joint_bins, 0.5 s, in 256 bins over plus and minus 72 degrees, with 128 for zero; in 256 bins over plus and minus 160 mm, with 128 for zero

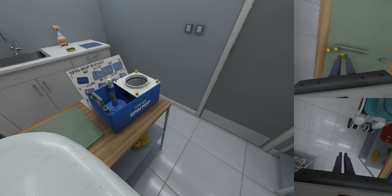R joints 115 64 -88 117 -68 105 -127, 361 -279 310, 0 2 -100, -7 100 2, 9. L joints 90 135 -105 70 -85 76 -51, -55 746 77, 0 0 -100, 25 -97 0, 17. Torso joints 388. Base. Head 34 40. Camera 140 48 567, 63 43 -64, 56 -83 0

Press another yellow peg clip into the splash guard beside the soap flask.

128 129 128 129 128 128 128 19 128 128 128 128 128 128 128 17 128 188 123 112 128 128
